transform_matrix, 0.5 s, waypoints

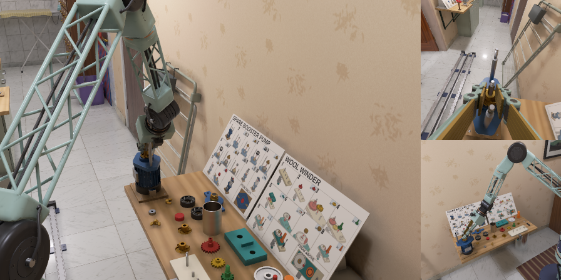R 954 181 207, 54 49 -68, 67 -74 0, 23. Base. Camera -425 -557 913, 87 29 -40, 32 -95 0
matrix: 0.506 0.673 0.540 0.954 0.460 -0.740 0.491 0.181 0.730 0.000 -0.684 0.207; gripper: 0.023
base: 0.000 0.000 0.000

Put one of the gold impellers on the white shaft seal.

matrix: 0.502 0.679 0.536 0.954 0.465 -0.734 0.495 0.181 0.729 0.001 -0.684 0.203; gripper: 0.046
